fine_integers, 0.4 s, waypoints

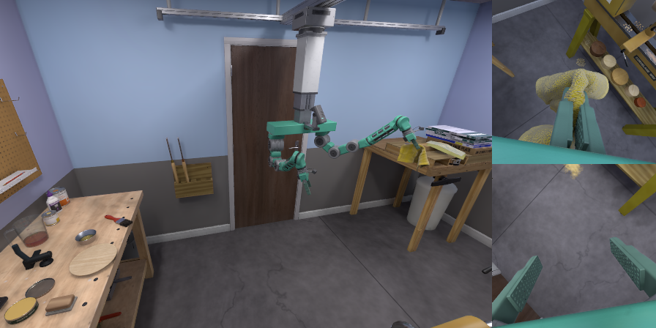R 540 -206 1239, 22 33 -92, 84 -54 1, 104. L 589 646 1470, 49 42 -77, 65 -76 0, 6. Base. Camera 1674 -984 1989, -88 25 -40, 27 96 0
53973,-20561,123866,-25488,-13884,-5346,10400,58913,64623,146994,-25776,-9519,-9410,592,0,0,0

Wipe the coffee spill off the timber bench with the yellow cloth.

53965,-20718,123917,-25491,-13883,-5386,10400,58915,64510,146903,-25747,-9574,-9370,548,-1945,6845,1269
